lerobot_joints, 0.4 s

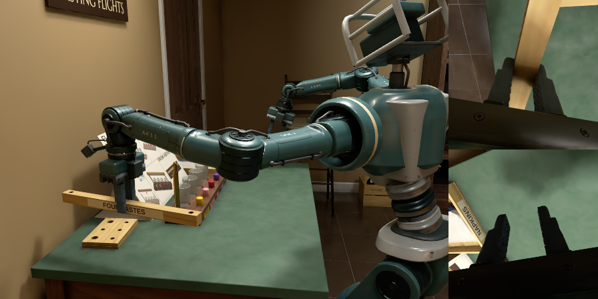R joints 111 27 -120 69 -64 62 -90, 623 -160 138, 24 18 -95, -78 -54 -30, 35. L joints 75 91 -63 71 86 -100 7, 338 661 144, 1 1 -100, 45 -89 -1, 23. Torso joints 365. Base. Camera -461 1009 488, 75 -62 -25, -64 -77 -3
{"right_j1.pos": 111.0, "right_j2.pos": 26.8, "right_j3.pos": -119.5, "right_j4.pos": 69.0, "right_j5.pos": -64.4, "right_j6.pos": 61.8, "right_j7.pos": -90.1, "right_grip.pos": 32, "left_j1.pos": 74.7, "left_j2.pos": 90.6, "left_j3.pos": -62.9, "left_j4.pos": 71.0, "left_j5.pos": 85.9, "left_j6.pos": -100.5, "left_j7.pos": 6.8, "left_grip.pos": 21, "t1.pos": 365.0, "forward.pos": 0.0, "left.pos": 0.0, "turn_left.pos": 0.0}

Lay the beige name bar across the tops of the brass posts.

{"right_j1.pos": 111.0, "right_j2.pos": 26.8, "right_j3.pos": -119.5, "right_j4.pos": 69.0, "right_j5.pos": -64.4, "right_j6.pos": 61.7, "right_j7.pos": -90.2, "right_grip.pos": 32, "left_j1.pos": 76.9, "left_j2.pos": 91.6, "left_j3.pos": -59.4, "left_j4.pos": 77.0, "left_j5.pos": 85.6, "left_j6.pos": -106.6, "left_j7.pos": -1.8, "left_grip.pos": 0, "t1.pos": 365.1, "forward.pos": 0.0, "left.pos": 0.2, "turn_left.pos": 0.0}
